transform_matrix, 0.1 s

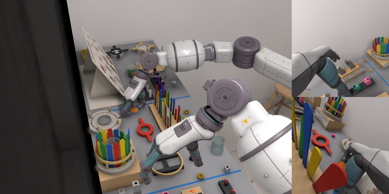R 812 -681 0, 3 3 -100, 86 50 4, 27, tips 24 25 133, 25 91 135, 9 54 93. L 858 -53 331, 0 0 -100, -100 0 0, 119, tips 22 14 152, 30 -130 154, 6 -130 154. Base. Camera 1068 451 975, -21 -77 -61, -96 27 -1
right matrix: -0.501 0.865 0.030 0.812 0.865 0.501 0.026 -0.681 0.007 0.039 -0.999 0.000; gripper: 0.027; thumb: 0.024 0.025 0.133; index: 0.025 0.091 0.135; middle: 0.009 0.054 0.093
left matrix: 0.001 -1.000 0.000 0.858 -1.000 -0.001 0.000 -0.053 0.000 0.000 -1.000 0.331; gripper: 0.119; thumb: 0.022 0.014 0.152; index: 0.030 -0.130 0.154; middle: 0.006 -0.130 0.154
base: 0.000 0.000 0.000

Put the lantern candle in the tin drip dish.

right matrix: -0.501 0.865 0.034 0.812 0.865 0.500 0.028 -0.681 0.007 0.044 -0.999 0.010; gripper: 0.020; thumb: 0.024 0.030 0.133; index: 0.025 0.086 0.135
left matrix: 0.001 -1.000 0.000 0.858 -1.000 -0.001 0.000 -0.054 0.000 0.000 -1.000 0.331
